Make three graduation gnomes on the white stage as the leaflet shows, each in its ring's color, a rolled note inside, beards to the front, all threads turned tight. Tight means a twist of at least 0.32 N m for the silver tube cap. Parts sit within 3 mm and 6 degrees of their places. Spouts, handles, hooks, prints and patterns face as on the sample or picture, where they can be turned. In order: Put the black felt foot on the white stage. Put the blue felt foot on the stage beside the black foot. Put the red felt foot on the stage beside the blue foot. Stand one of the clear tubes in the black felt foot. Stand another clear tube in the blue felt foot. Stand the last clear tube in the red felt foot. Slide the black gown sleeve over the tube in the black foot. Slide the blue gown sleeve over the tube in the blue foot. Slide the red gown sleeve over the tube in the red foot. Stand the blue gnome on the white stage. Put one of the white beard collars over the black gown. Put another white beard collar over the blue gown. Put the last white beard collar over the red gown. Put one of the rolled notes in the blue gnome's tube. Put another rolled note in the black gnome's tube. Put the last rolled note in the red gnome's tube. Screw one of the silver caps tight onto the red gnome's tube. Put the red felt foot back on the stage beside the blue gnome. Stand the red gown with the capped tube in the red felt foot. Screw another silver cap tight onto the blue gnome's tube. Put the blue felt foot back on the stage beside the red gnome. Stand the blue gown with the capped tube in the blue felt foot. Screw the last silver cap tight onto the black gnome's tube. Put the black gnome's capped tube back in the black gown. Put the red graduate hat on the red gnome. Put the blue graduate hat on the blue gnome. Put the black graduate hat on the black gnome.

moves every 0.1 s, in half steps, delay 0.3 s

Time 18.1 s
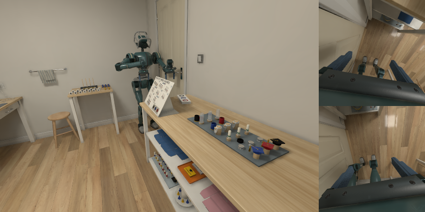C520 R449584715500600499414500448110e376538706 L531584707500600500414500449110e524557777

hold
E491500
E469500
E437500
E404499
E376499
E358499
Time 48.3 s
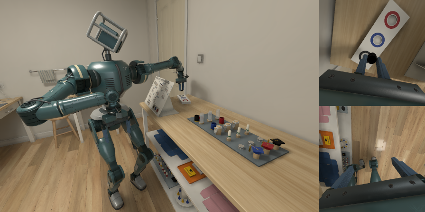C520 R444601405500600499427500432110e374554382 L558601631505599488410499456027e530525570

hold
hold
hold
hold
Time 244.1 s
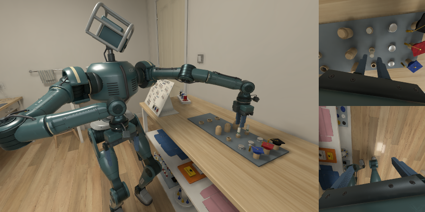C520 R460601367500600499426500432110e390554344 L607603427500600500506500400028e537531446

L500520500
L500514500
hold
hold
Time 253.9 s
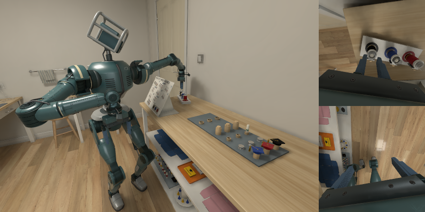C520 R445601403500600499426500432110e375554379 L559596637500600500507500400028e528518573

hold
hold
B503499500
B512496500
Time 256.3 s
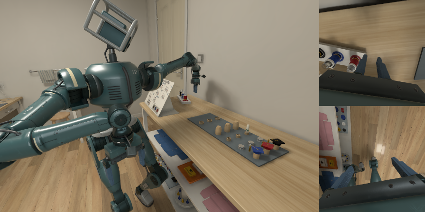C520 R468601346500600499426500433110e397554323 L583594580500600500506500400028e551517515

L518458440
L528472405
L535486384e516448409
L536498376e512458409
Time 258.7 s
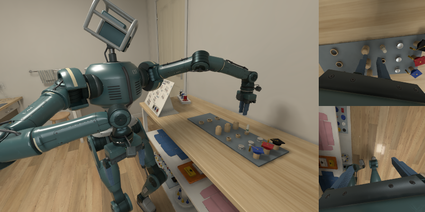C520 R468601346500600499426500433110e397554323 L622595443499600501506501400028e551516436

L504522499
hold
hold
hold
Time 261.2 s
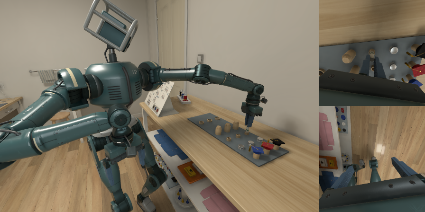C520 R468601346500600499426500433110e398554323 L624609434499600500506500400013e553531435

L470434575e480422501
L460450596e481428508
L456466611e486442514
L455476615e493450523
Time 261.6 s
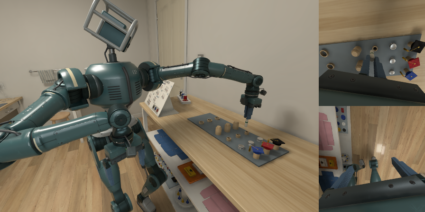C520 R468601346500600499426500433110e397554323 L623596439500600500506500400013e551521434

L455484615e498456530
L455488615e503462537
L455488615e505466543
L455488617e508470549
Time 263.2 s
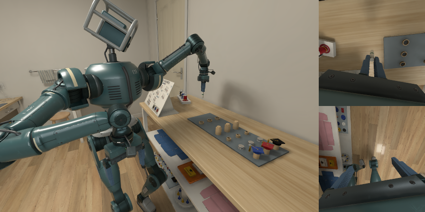C520 R468601346500600499426500433110e397554323 L585579536500600500506500400013e552493477

L455490615e487524587
L455490615e491540584
L457490613e494554580
L460494608e494570578
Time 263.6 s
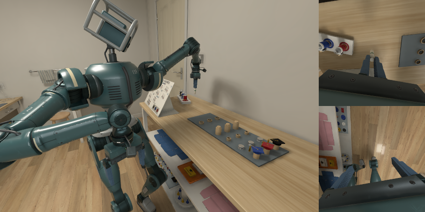C520 R468601346500600499426500433110e397554323 L575577561500600500506500400013e551496495

L466502590e493576568
L473510567e493572552
L485520538e496552530
L494524517e498528512
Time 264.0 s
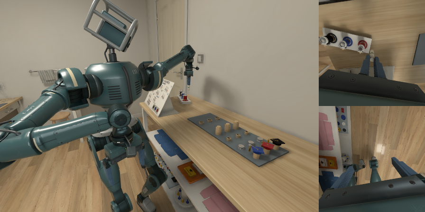C520 R468601346500600499426500433110e397554323 L566575585500600500506500400013e549508513

L499516504e502510502
L500506500
hold
L500500500
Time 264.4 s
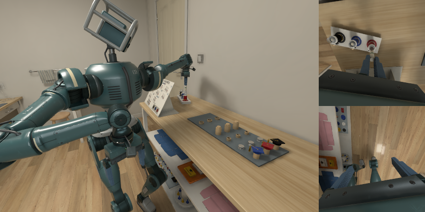C520 R468601346500600499426500433110e397554323 L562579594499600500506500400013e548519521

hold
hold
L500514500
L498526498
L498528500
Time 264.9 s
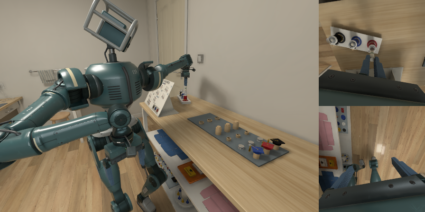C520 R468601346500600499426500433110e397554323 L562580595500600500506500400013e548519521

L500526500
L500536500
L498548500
L498550500
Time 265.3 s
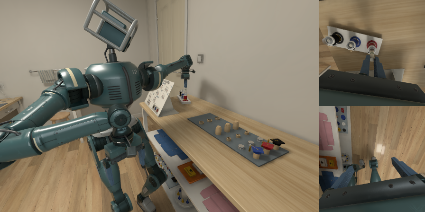C520 R468601346500600499426500433110e398554323 L562584594500600500506500400013e548520521

L500544500
L500530500
L500518500
hold
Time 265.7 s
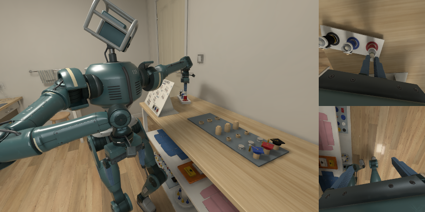C520 R468601346500600499426500433110e398554323 L562594594500600500506500400013e548523522

hold
hold
hold
hold
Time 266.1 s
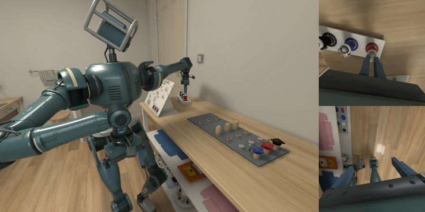C520 R468601346500600499426500433110e397554323 L562597594500600500506500400013e548525523

L500500502
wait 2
L500498500
hold
L500500500500500500515
hold
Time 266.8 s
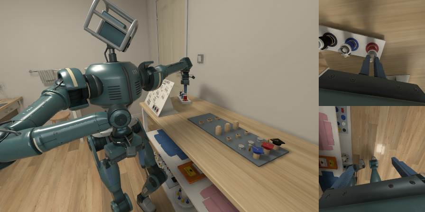C520 R468601346500600499426500433110e397554323 L562597595500600500506500400013e548525523

hold
hold
L500496498500500500513
L501480492
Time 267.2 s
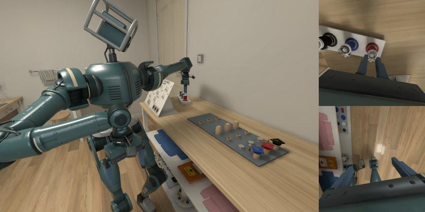C520 R468601346500600499426500433110e397554323 L562597595500600500506500400027e548525523

L505464478
L511462445
L517472411500502500500
L522488388e524424410
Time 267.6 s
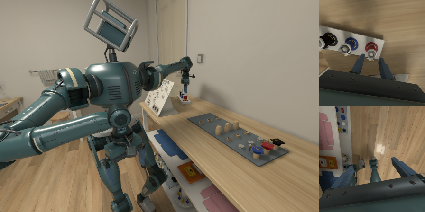C520 R468601346500600499426500433110e397554323 L562595593500600500506500400041e548524522

L524502378500504500500
L524508376
L522510376498504502500
L524510376
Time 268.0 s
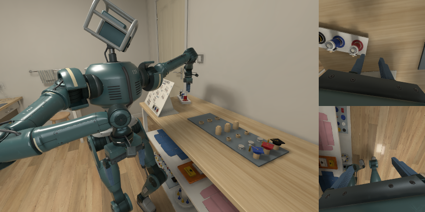C520 R468601346500600499426499433110e398554323 L566590574500600501505501400041e553510508

L524510378498504500500e497468411
L524510378500504500500e491472412
L524510378500504500500e489480412
L524510378e487486412
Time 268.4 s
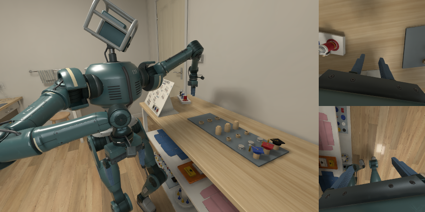C520 R468601346500600499426499433110e398554323 L571592547500600501502501400041e555501487

L524510378498504500500e483490413
L524510378498506502500e479496415
L524510376e475500414
L524510378500504500500e472504416
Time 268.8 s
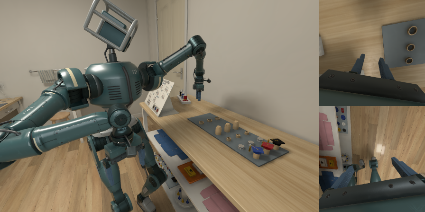C520 R468601346500600499426500433110e398554323 L576595521500600501499501400041e553496468

L524510378500506500500e468508419
L526510378498504500500e467512425
L526510376498504500500e465516427
L526510378498504500500e464520431
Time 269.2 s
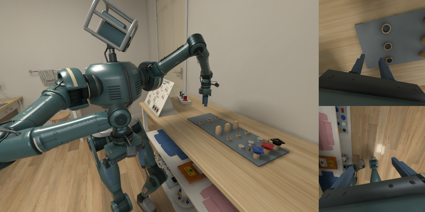C520 R468601346500600499426500433110e398554323 L581597495500600501495501400041e548496449

L524512378498504500500e464524437
L524512378500504500500e465526443
L526510378500506500500
L526510378
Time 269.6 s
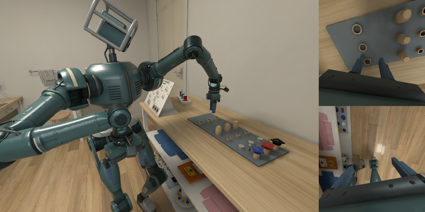C520 R468601346500600499426500433110e398554323 L586599468500600501493501400041e540499433

L524510378498504500500
L524510378e478534467
L526512378498504498500e487536474
L526516378e497542479
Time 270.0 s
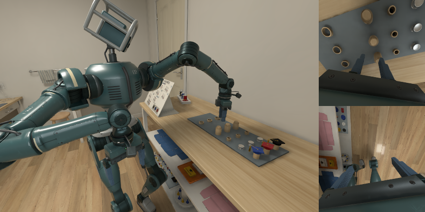C520 R468601346500600499426500433110e398554323 L591602442499600501489501401041e533506421

L523522384500502500500e502548484
L520534404500502500500
L516544425
L509546459
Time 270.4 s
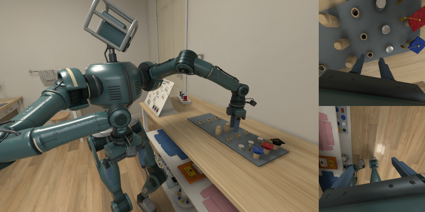C520 R468601346500600499426500433110e398554323 L596605416500600501487501401041e530514414

L506538485
L504522499
hold
hold
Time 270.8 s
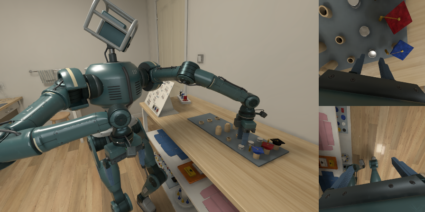C520 R468601346500600499426500433110e397554323 L598614402499600501486501401041e532526413

hold
hold
L500512502
L500524502
L500528502
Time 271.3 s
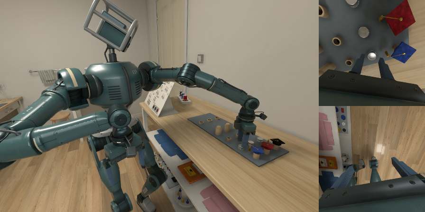C520 R468601346500600499426500433110e397554323 L599616402500600500486500401041e533528413

L500524500e498522498
L500514500e495520495
Le496508498
hold
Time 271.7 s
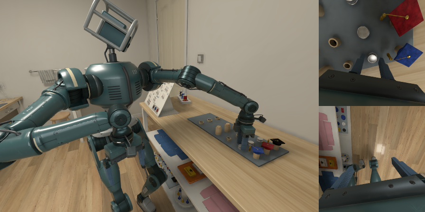C520 R468601346500600499426500433110e397554323 L599620403500600500486500401041e533531413

L500498500500500500476
L500500500
hold
hold
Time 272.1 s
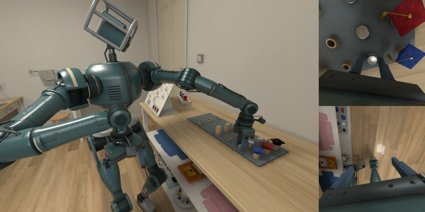C520 R468601346500600499426500433110e397554323 L599621403500600500486500401041e533533413

hold
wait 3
L499476506
L496452518
L490434547
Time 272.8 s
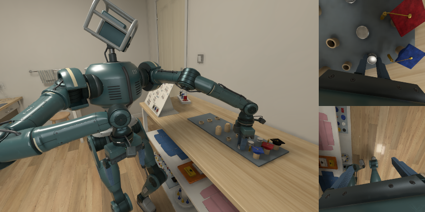C520 R468601346500600499426500433110e397554323 L599621402500600500486500401026e533533413

L484436581
L481448604e493432511
L477462616
L474474622
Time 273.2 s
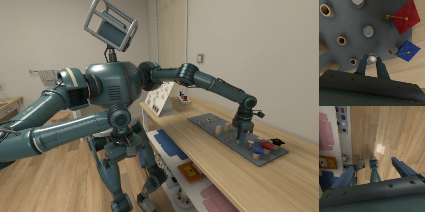C520 R468601346500600499426500433110e397554323 L598613407500600500486500401026e530526412

L476480626e517458528
L476484626e526460536
L476486626e529464540
L474488624e533470545
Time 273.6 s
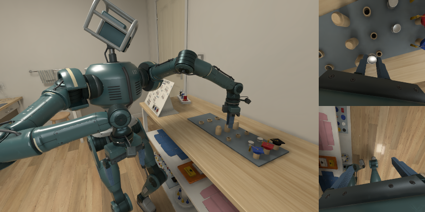C520 R468601346500600499426500433110e398554323 L593604431500600500486500401026e530513415

L474488624e536470553
L476486624
L476486624
L476488624
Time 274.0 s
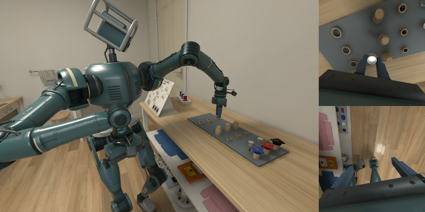C520 R468601346500600499426500433110e397554323 L588601458500600500486500401026e536505424

L476488624e540482578
L476486624
L476486624
L476488624
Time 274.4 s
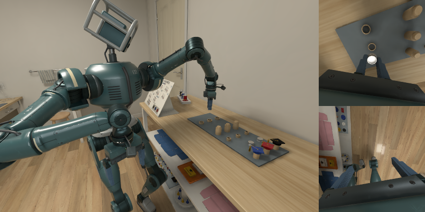C520 R468601346500600499426500433110e397554323 L583598485500600500486500401026e544500437

L476488624e526498594
L476486624500500498500
L476486624501500496500
L476488624499500492500
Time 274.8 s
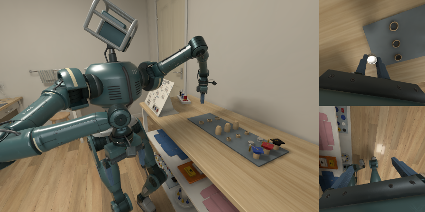C520 R468601346500600499426500433110e397554323 L578595511500600500486500401026e552498455

L478488624500500488500
L476488624498500484500e488502609
L476486624498500482500e482508609
L478488624498500482500e478520606
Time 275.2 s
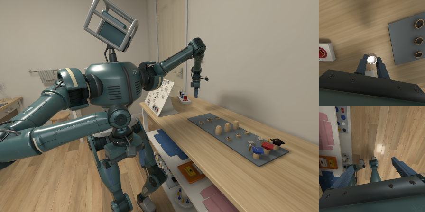C520 R468601346500600499426500433110e397554323 L573592538503600499486500401026e555499477

L478488622499500480500
L479490620499500480500
L479490616500498482500e485570587
L483500599500498484500e491586571
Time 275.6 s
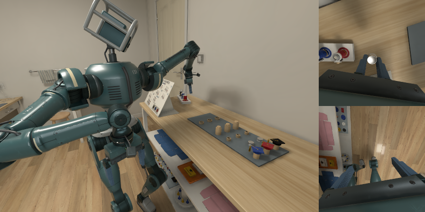C520 R468601346500600499426500433110e397554323 L568589565515599497486500401026e552501500

L488508575500500486500e487578557
L495520542500500488500e487552539
L498524516499500492500e494532517
L499516504e499516504
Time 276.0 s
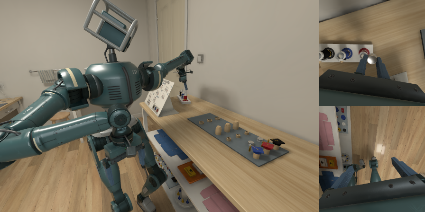C520 R468601346500600499426500433110e397554323 L563587589528596496486500401026e548515519

L500506502
hold
hold
hold
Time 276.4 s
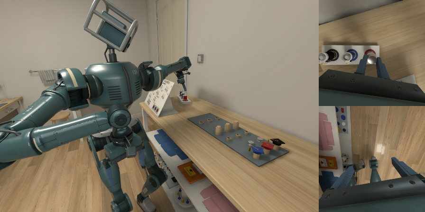C520 R468601346500600499426500433110e397554323 L563592594534594495486500401026e547524524

L494514501
L488528500
L490528501
L498516500
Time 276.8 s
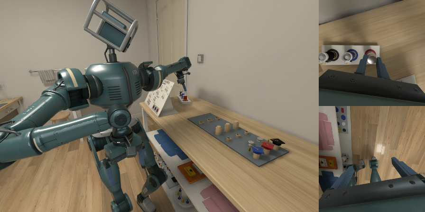C520 R468601346500600499426500433110e398554323 L563592595533594495486500401026e547524524

L502506500
L506502499
L506500499
L506500499502500500500
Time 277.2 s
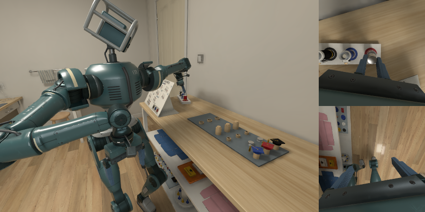C520 R468601346500600499426500433110e398554323 L561596595534594495486500401026e546526525

L504500501503500510500
L504502501503500523500
L502502500504500531500
L500502498504500533500
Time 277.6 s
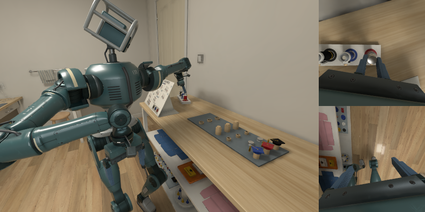C520 R468601346500600499426500433110e398554323 L562597595533594496486500401026e546525525

L500504500504500533500
L500506500504500529500
L498506502504500519500
L496506501
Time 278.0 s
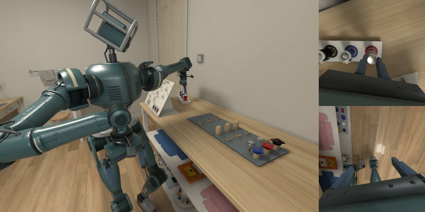C520 R468601346500600499426500433110e398554323 L563597594511599499486500401026e547525523

L496506499
L498506500
L500504500
hold
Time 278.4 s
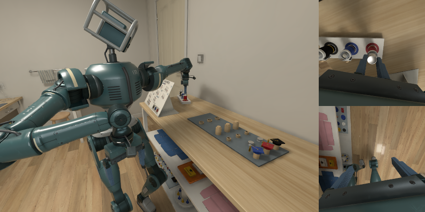C520 R468601346500600499426500433110e398554323 L562599595500600501486501401026e548526523

hold
hold
hold
L500496500
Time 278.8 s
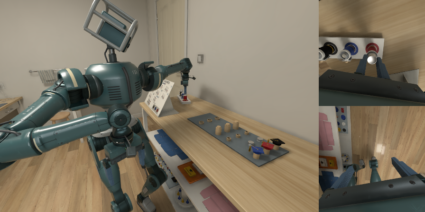C520 R468601346500600499426500433110e398554323 L562599595500600501486501401026e548526523

L500488500
L502480502
L502476500
L500476500
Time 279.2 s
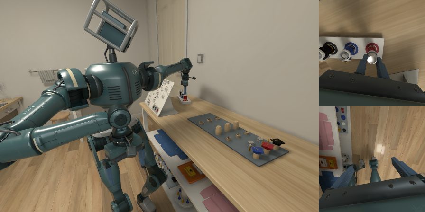C520 R468601346500600499426500433110e398554323 L562598595500600501486501401026e548526523

L500478500
hold
L500496500
hold
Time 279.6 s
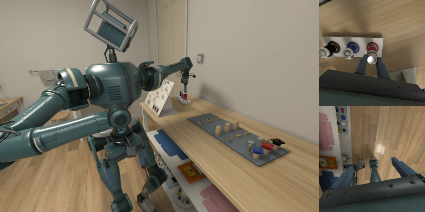C520 R468601346500600499426500433110e398554323 L562594595500600501486501401026e548525522

hold
L500506500
L500512498
L498516498
L498516500
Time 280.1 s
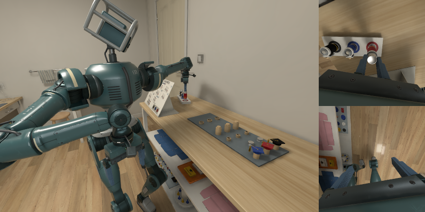C520 R468601346500600499426500433110e398554323 L562593595500600501486501401026e548524522

L500514500
L500510500
hold
hold
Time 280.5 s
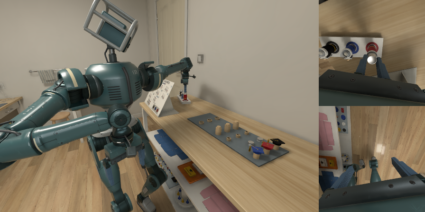C520 R468601346500600499426500433110e398554323 L562596595500600501486501401026e548525522

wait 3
L502502500
L502504500
L500508500
L500510500
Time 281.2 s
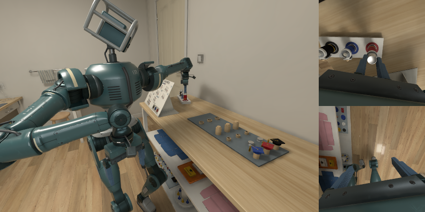C520 R468601346500600499426500433110e398554323 L562597595500600501486501401026e548525523

L500510500
L500510500
L500508500
L500508500
